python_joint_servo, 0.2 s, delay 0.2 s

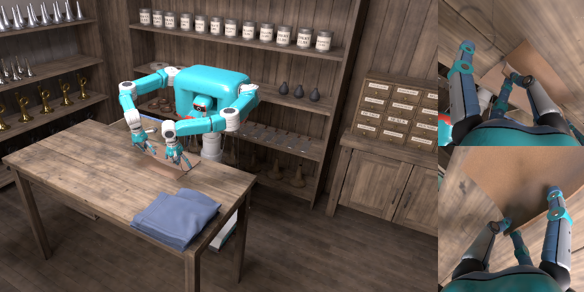R joints 84 34 -76 71 101 -93 56, 496 -129 881, -26 1 -97, 97 -4 -26, 0, tips 0 -8 126, 76 0 122, 0 4 127, -75 0 122. L joints 86 28 -77 63 -79 95 49, 509 107 885, -26 1 -97, 97 -3 -26, 0, tips 0 5 125, 75 0 122, 0 -3 127, -75 0 122. Torso joints 401. Base. Camera 1594 943 1774, -76 -42 -50, -50 86 3
right.servo_j([1.462, 0.585, -1.322, 1.233, 1.757, -1.624, 0.970])
right.gripper.move(0.000)
right.move_thumb(0.000, -0.008, 0.126)
right.move_index(0.076, 0.000, 0.122)
right.move_middle(0.000, 0.004, 0.127)
right.move_ring(-0.075, 0.000, 0.122)
left.servo_j([1.504, 0.489, -1.336, 1.095, -1.383, 1.651, 0.863])
left.gripper.move(0.000)
left.move_thumb(0.000, 0.005, 0.125)
left.move_index(0.075, 0.000, 0.122)
left.move_middle(0.000, -0.003, 0.127)
left.move_ring(-0.075, 0.000, 0.122)
torso.move(0.401)
base.move(0.000, 0.000, 0.000)

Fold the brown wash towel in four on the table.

right.servo_j([1.426, 0.478, -1.337, 1.004, 1.751, -1.639, 0.835])
right.move_thumb(0.000, 0.025, 0.101)
right.move_middle(0.000, -0.040, 0.088)
left.servo_j([1.478, 0.349, -1.363, 0.801, -1.386, 1.669, 0.690])
left.move_thumb(0.000, -0.024, 0.100)
left.move_middle(0.000, 0.041, 0.088)
